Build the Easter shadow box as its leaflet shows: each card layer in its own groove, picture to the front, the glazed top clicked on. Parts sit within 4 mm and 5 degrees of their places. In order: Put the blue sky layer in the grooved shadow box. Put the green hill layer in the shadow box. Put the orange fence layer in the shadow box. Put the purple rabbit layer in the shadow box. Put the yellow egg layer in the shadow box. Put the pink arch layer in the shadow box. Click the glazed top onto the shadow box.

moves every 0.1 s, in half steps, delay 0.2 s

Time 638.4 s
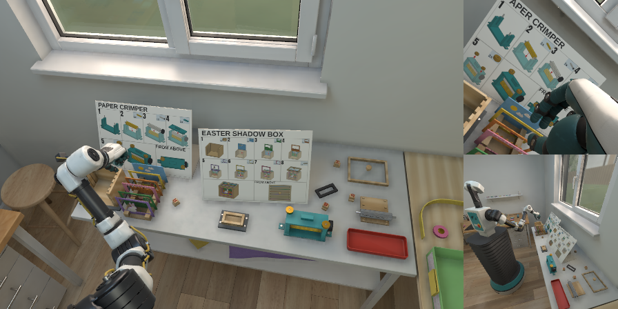C552 R388741431502600509518491598013t515533624i524560625m506560626r490540567l478539560e415745350

R521536542
R527546556500504500500
R533556567
R535560571501504501500
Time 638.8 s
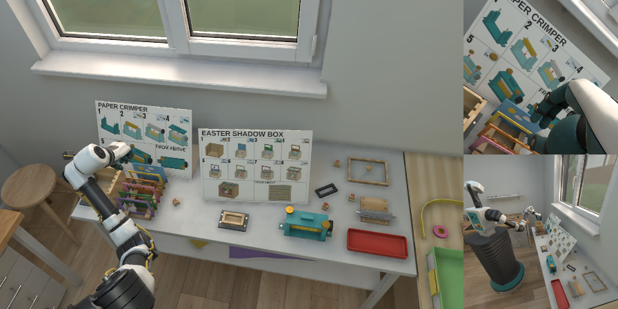C552 R392748439502600508520492598013t515533624i524560625m506560626r490540567l478539560e420745352

R536562572
R534562570503504500500
R524564550
R512564525
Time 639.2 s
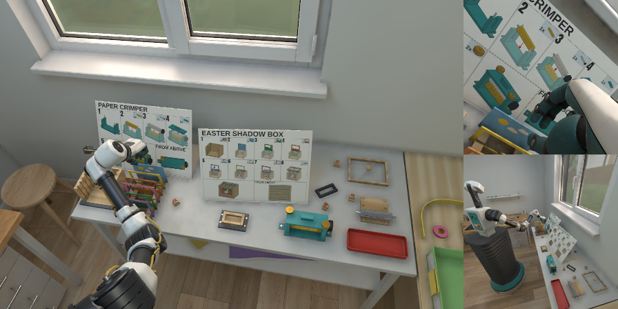C552 R399762454502600508522492597013t515533624i524560625m506560626r490540567l478539560e425741357

R506554508
R500540500
R500530497
R498522496
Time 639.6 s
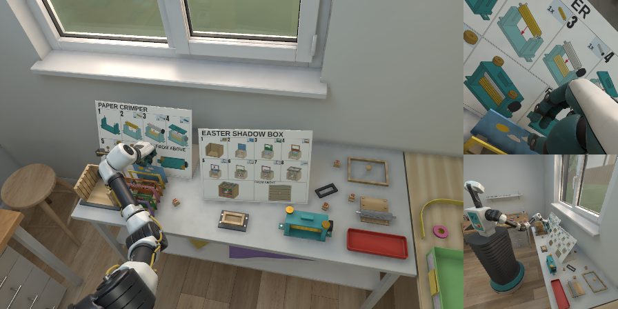C552 R401774458502600508523491597013t515533624i524560625m506560626r490540567l478539560e425742357

R500512497500500500500
hold
hold
hold
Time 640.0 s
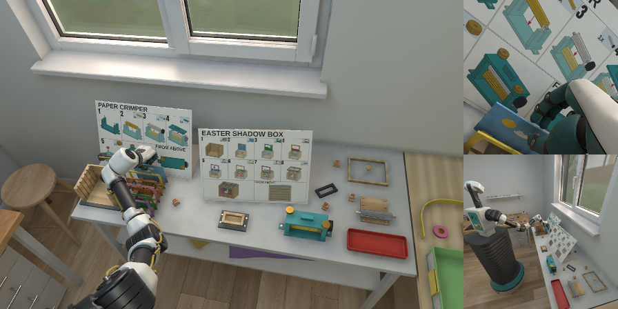C552 R401778458502600508523492597013t515533624i524560625m506560626r490540567l478539560e425743356

hold
Rt500505500i500495500m500494500
hold
Rt500505500i500495500m500494500
Rt500505500i500494500m500494500
R500492497t500505500i500495500
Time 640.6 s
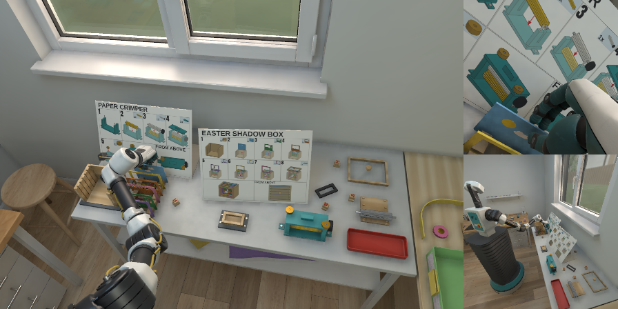C552 R401778458502600508523491597004t515537624i524556626m506555626r490540567l478539560e425743356

R500480497t500502500m500499499
R500462497t500506497i499498498m500497497r500500499l501500499
R500444497t501512495i498496497m500495496r500500497l501500497
R500428497t502515494i498495497m499493496
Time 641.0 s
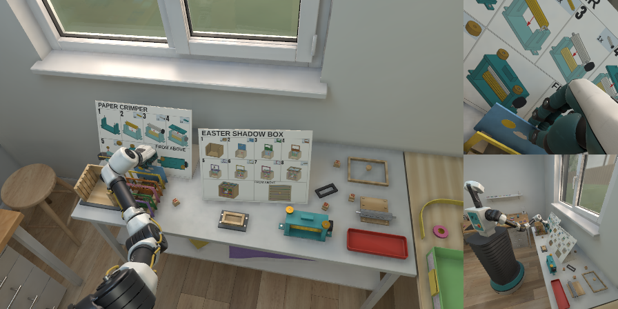C552 R401775458502600508523491597000t515538625i524552626m506553626r490540567l478539560e425742357

R500412497r500500497l501500497
R498400496t501513495i499494498r500500497l501500497
R487402496r500500497
R470414497r500500497l500500498
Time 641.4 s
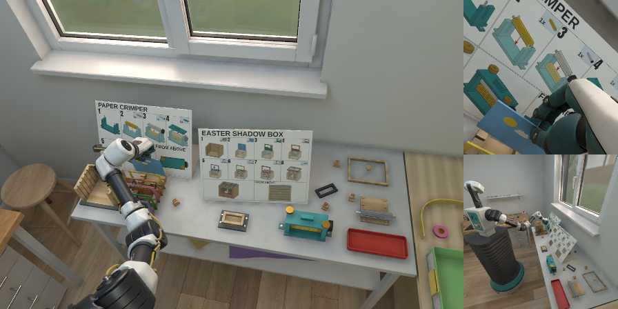C552 R401760458502600509523491597000t515540624i523553625m506552625r490540563l479539556e424738360

R438446497r500500497l500500498
R412476497
R397496497r500501497l500501498
R398498498
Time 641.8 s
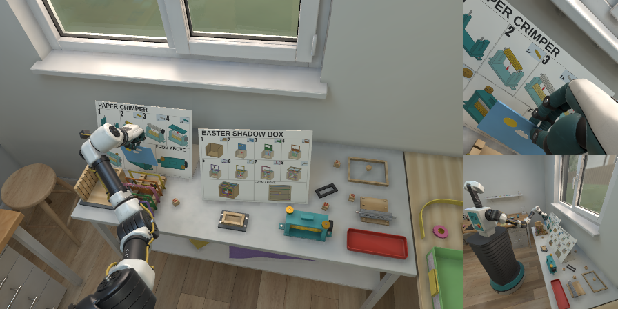C552 R392747458502600508523492597000t515540624i524553625m505552625r490540559l479539554e413731362

R399498496
R402498496
R408498496r499501499l500501499
R416500496
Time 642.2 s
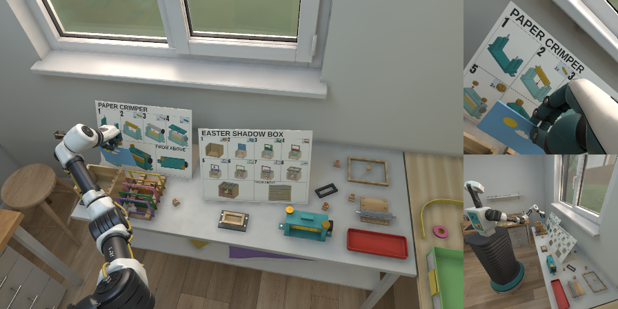C552 R371747458502600508523492597000t515540624i524553625m505552625r491541557l479540552e397722361

R443510496
R472518495r500502499l500501500
R493514496
hold
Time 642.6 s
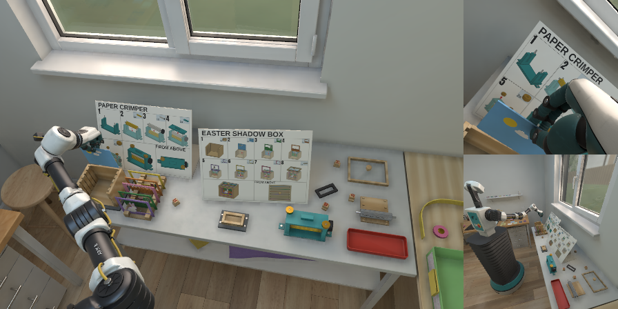C552 R356749458502600508523492597000t515540624i524553625m505552625r490541556l478541551e389712360

hold
hold
hold
R500498497501496501500
